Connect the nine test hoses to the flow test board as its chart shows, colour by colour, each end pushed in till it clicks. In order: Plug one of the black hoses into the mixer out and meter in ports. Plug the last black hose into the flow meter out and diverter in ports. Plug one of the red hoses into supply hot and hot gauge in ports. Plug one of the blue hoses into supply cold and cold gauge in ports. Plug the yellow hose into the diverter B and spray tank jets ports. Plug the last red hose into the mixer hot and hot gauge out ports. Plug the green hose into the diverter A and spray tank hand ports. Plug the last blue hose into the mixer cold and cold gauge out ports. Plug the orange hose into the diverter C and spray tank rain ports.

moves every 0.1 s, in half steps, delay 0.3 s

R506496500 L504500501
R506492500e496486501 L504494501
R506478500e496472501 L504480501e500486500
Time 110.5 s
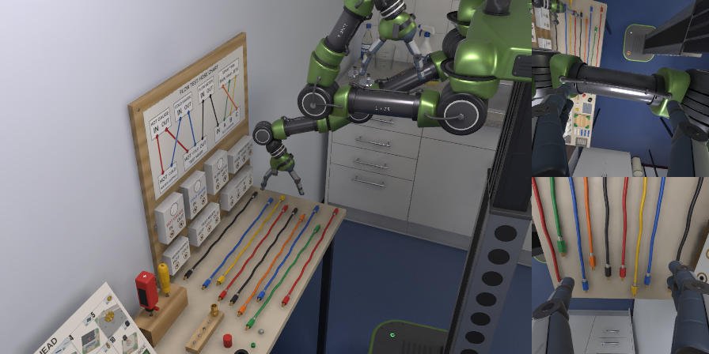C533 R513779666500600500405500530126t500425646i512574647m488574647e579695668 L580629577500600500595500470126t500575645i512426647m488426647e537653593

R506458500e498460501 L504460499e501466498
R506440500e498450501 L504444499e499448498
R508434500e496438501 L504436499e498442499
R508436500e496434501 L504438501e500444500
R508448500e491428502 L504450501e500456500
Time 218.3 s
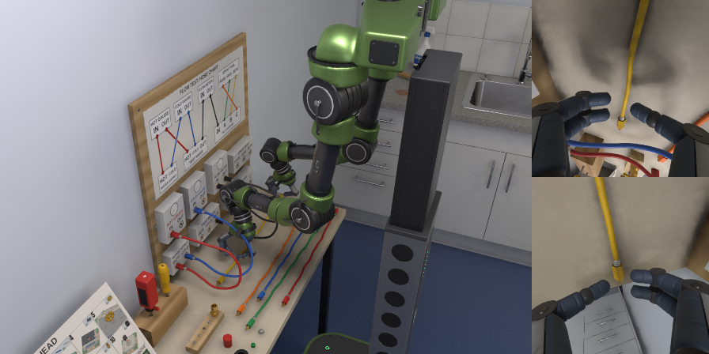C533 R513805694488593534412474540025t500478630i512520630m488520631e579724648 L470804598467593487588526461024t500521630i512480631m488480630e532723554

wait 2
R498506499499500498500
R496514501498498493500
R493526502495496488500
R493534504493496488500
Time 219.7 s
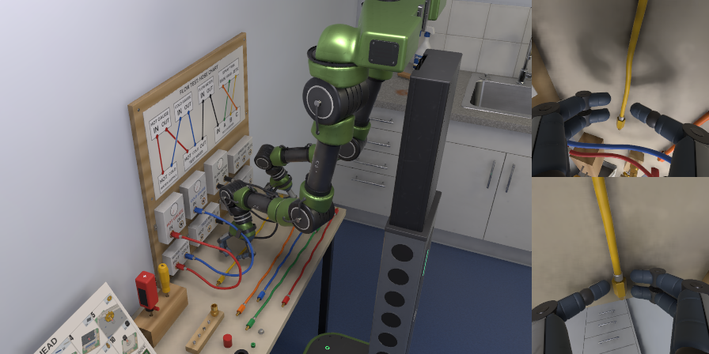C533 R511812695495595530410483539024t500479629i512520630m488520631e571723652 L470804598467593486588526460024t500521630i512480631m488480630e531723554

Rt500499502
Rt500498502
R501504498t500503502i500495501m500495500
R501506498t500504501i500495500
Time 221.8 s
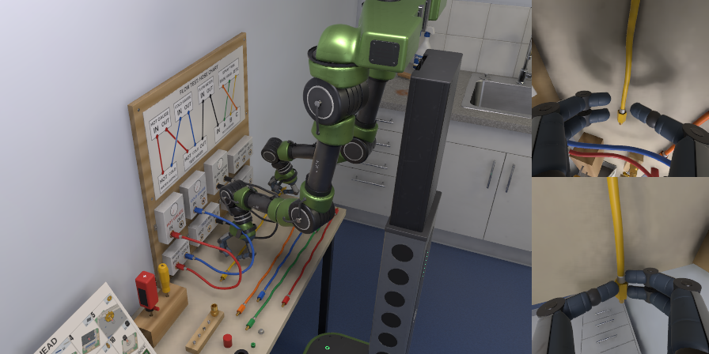C533 R516806703487594533411475538007t500489625i512513631m488514631e579724649 L469804598467593486588526460024t500521630i512480631m488480630e531723554

R519498535t500514491i500484490m500483490 L521502521504502501500
R511498513t500512494i500486492m500486492 L518500518
Rt500510495i500488493m500487493
L505500504
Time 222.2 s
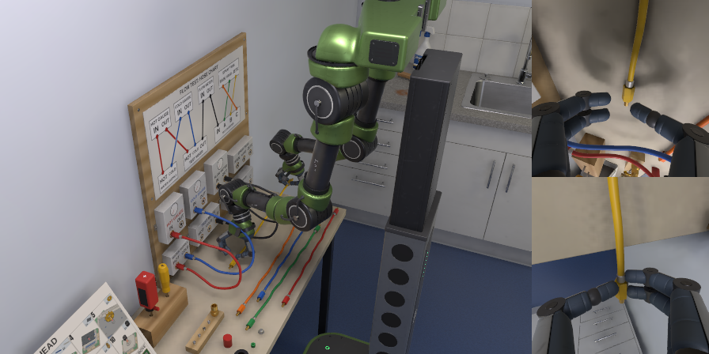C533 R523806716487593533411474538007t500490625i512513631m488514631e578724652 L469804600467593485588525461024t500521630i512480631m488480630e530723556

hold
hold
hold
hold
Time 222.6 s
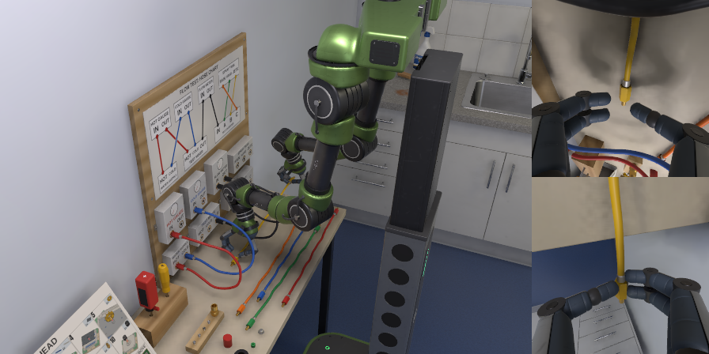C533 R523806717487593533411474538007t500490626i512513631m488514632e578724652 L471805602466593486588526460024t500521630i512480631m488480630e531723556

hold
hold
R503496497 L501498496
hold
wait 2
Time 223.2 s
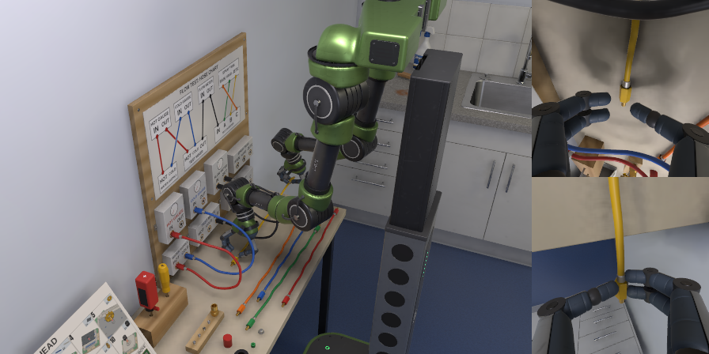C533 R523806717487593534411474538007t500490626i512513631m488514632e578724652 L471805602466593486588526460024t500521630i512480631m488480630e531723556

L502506501499500496500
L501514502498500493500
L501526504497498489500
L500534506496498486500
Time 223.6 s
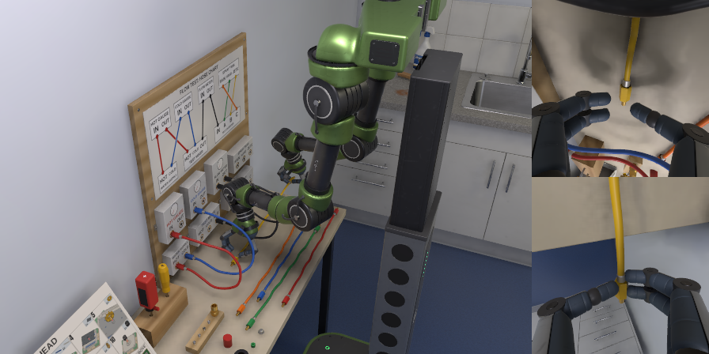C533 R524806717487593533411474538007t500490626i512513631m488514632e579724652 L471805602467593486588526460024t500521630i512480631m488480630e530723556

L501536504495498488500
L501530502
L500520500
L501512498
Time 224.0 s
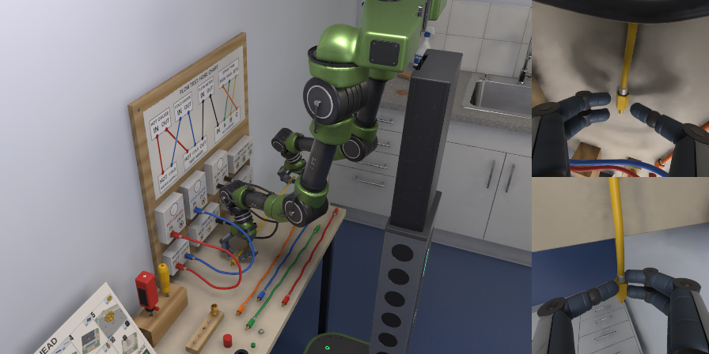C533 R524806717487593533411474538007t500490626i512513631m488514632e579724652 L471810603473595484590518460024t500521630i512480631m488480630e526721561

L501506498
hold
Lt500502501
hold
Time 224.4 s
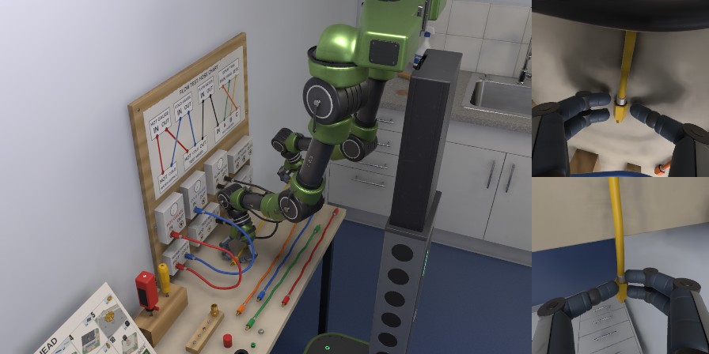C533 R524806717487593534411474538007t500490626i512513631m488514632e579724652 L471812603475595483590517461023t500520629i512480631m488480630e524721563

hold
hold
L501504498t500497501i500505500m500505500
L501506498
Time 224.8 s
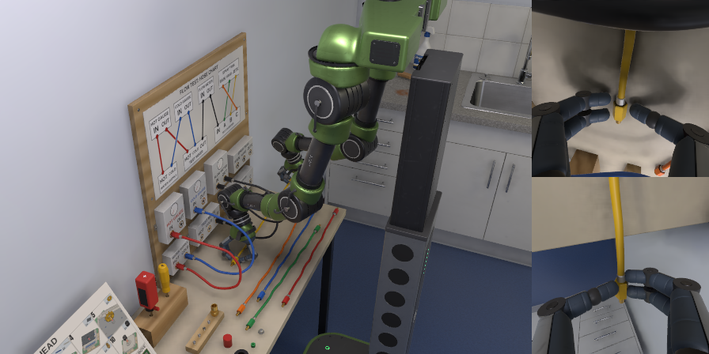C533 R524806717487593533411474538007t500490626i512513631m488514632e578724652 L471813603475595483590517460023t500520628i512480631m488480630e524721563

L501508498t500497501i500505500m500505500
L501510498t500497502i500505500m500505500
Lt500497502i500505500m500505500
Lt500500502i500505500m500500501
Lt500499500i500503498m500503498
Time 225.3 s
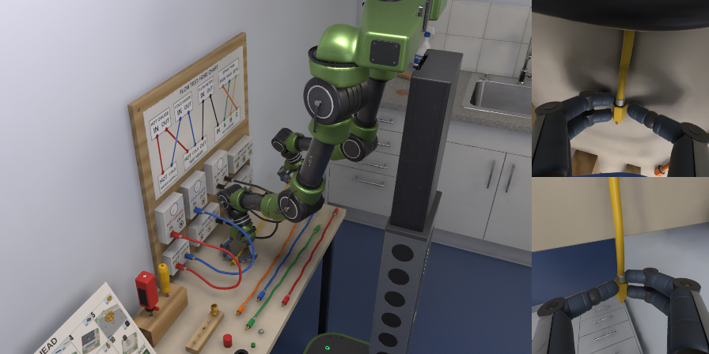C533 R524806717487593533411474538007t500490626i512513631m488514632e578724652 L472813603475595483590517460014t500516628i512485631m488485630e524721563

Lt500491494i500509494m500510494
L499502498t500484489i500514491m500515491
L501490498501500502500t500482487i500516490m500517490
R501494498 L501470496504500507500t500483489i500515492
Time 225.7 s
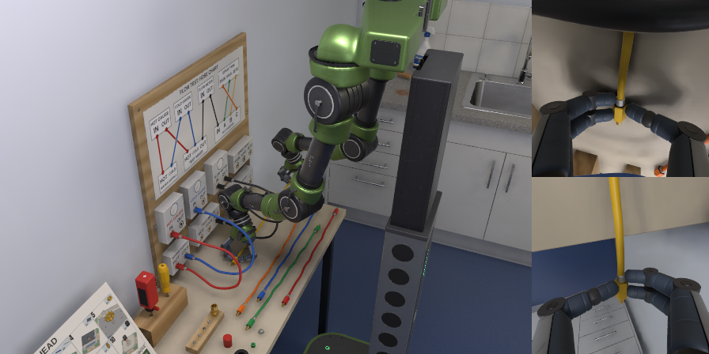C533 R524806717487593534411474538007t500490626i512513631m488514632e578724652 L472813603475595483590517461011t500514627i512487631m488486631e524721563

R500486494 L502446494507500512500t500487492m500515491
R498466487 L500426485508500517500t500490495i500512493m500512493
R495448476500498500500 L497416480510500517500
R492436469498492501500 L497416482515502515500t500488494i500514492m500514492
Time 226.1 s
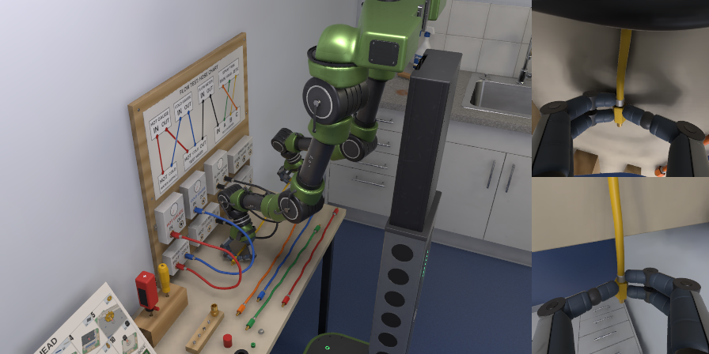C533 R523806717487593533411474538007t500490626i512513631m488514632e579724651 L471811603473595484590519461006t500511624i512487630m488487630e527722560

R491438460496482501500 L498422493522506510500t500486492i500516491m500516491
R494446457494470500500t500512493i500486492m500485491 L504430509527514506500t500485491i500516490m500517490
R492456454494462500500t500514491i500484490m500484490 L511436526532520505500t500485490
R493466450494456498500t500511494i500487492m500486492 L515438534530524504500t500488493i500514491m500515491
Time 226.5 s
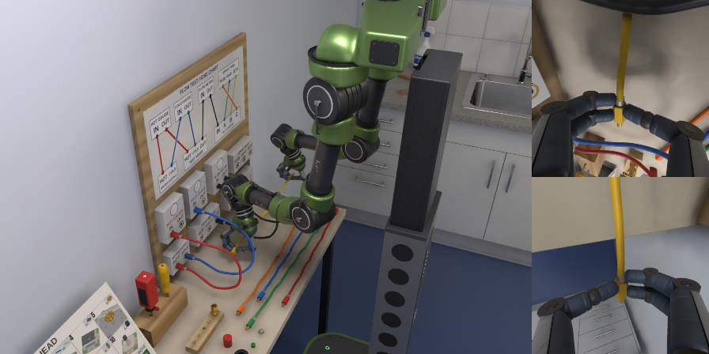C533 R522797713486593533410474536007t500490626i512513631m488514632e582724649 L471798601464593491588530462006t500511625i512488631m488487631e535724551

R490472449497454495500t500510494m500487492 L519440535527524508500t500490495i500512493m500513493
R485478450500452494500 L518442530523526509500
R480484453502452492500 L517444528518526511500
R477490456503452490500 L514446523513526514500
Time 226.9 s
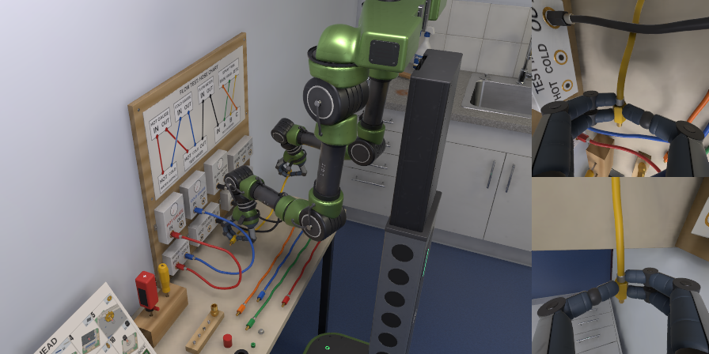C533 R521790705480595526405475517007t500490626i512513631m488514632e586724645 L472787606462592511582539458006t500511625i512488631m488487631e540724545

R474494459505452491500 L510448522512526516500
R471500463505452491500 L507452521510526515500
R468504466506452493500 L505454520508526515500
R466506472506452493500 L503456520507526512500
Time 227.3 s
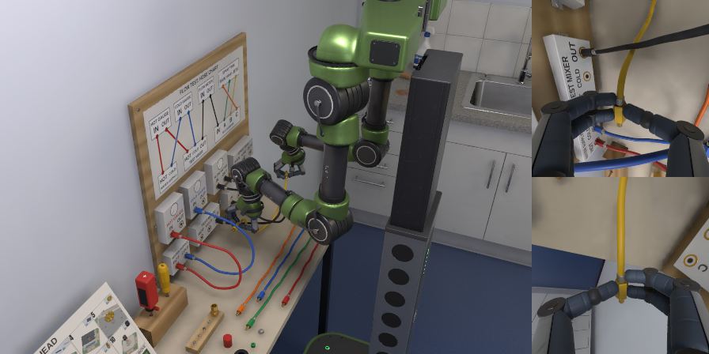C533 R517788697478595521403480489007t500490626i512513631m488514632e588724644 L474777611459587526572549451006t500511626i512488631m488487631e544724541

R463508477506452493500 L500456521507526512500
R462510481505452495500 L496458520505528512500
R461514483505452495500 L494460521505528512500
R465514486505452495500 L491460523505528510500
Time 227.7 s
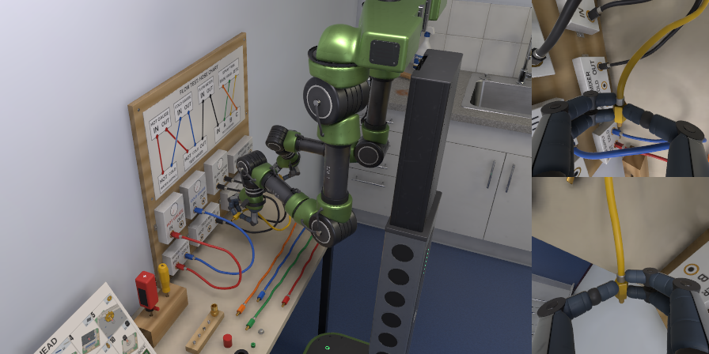C533 R512789692477596518409485462007t500490626i512513631m488514632e588724644 L475770614457583536560556443006t500511626i512488631m488487631e545724540

R464516488505450495500 L493462525506526508500
R463516490505450495500 L492462529506528508500
R463516491504452493500 L495462532505528510500
R461516491505452491500 L496462536505528510500
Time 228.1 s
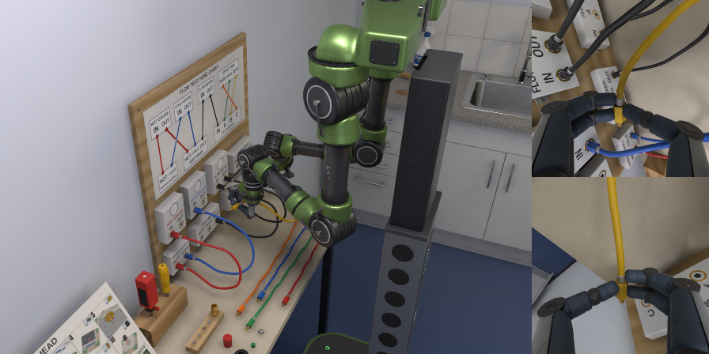C533 R505791690476596514422490438007t500490626i512513631m488514632e586724645 L474763618458579546547562437006t500511626i512488631m488487631e544724541

R462516487505454491500 L501462540505528512500
R462516481507454490500 L506464545503526511500
R465514477507458490500 L512466547502526513500
R471510479505466491500 L513474541501520513500
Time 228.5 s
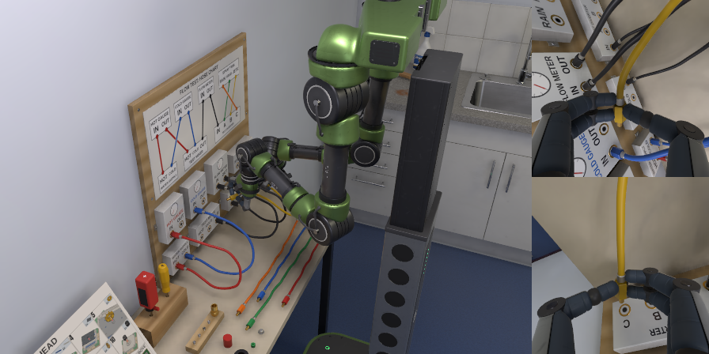C533 R498794688477597510443495418007t500490626i512513631m488514632e582724645 L473757624462575554533566432006t500511626i512488631m488487631e542724543

R480506482504476495500 L515482529499514510500
L510490517
hold
R501498498
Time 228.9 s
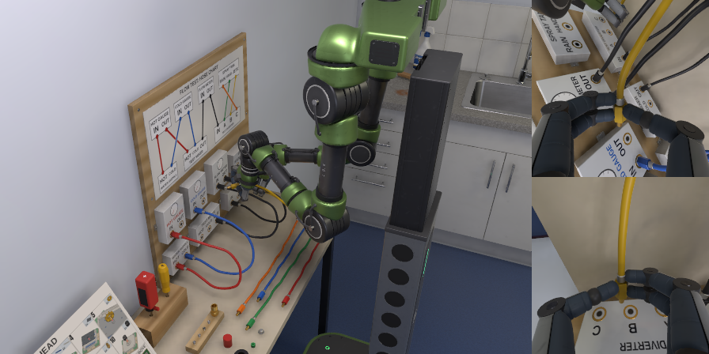C533 R493797685481598508463501407007t500490626i512513631m488514632e579724646 L474752632465572560518568429006t500511626i512488631m488487631e540724545

R501498498500500500500
hold
hold
R488498507499500496500
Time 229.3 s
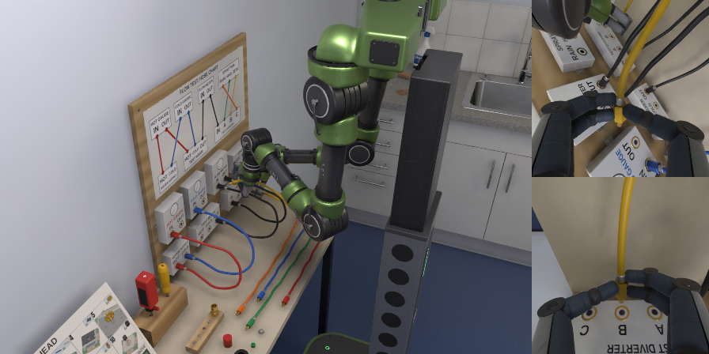C533 R492797684481598508466501406007t500490626i512513631m488514632e579724646 L475751634465572560516568428006t500511626i512488631m488487631e540724546

R474496511498500493500
R465496515
R465496515
R470498512
